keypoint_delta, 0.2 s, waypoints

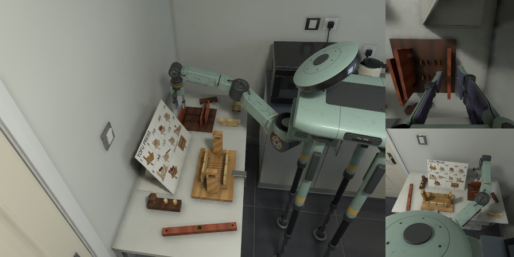R -151 1099 1371, 0 100 0, -98 0 19, 30. Base. Camera 1227, -5 69 72, 100 7 0

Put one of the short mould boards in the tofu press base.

R502549506501500499501500499 B500500500
